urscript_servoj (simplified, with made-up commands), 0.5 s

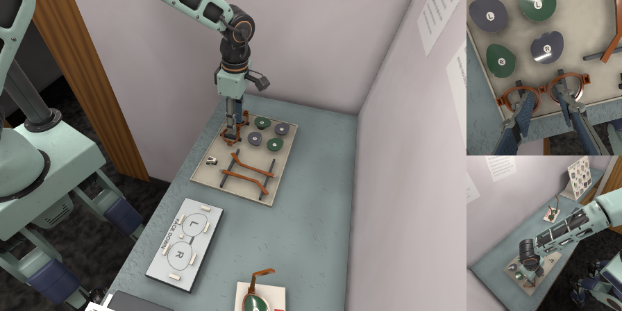R joints -57 38 4 90 -3 53 48, 304 471 919, 0 0 -100, 25 -97 0, 40. Torso joints 347. Camera 638 -6 1460, -37 52 -77, 82 58 -1
servoj([-1.0012, 0.6612, 0.0624, 1.5660, -0.0506, 0.9190, 0.8329])
rq_move(181)
set_torso([0.347])

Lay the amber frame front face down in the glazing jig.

rq_move(212)
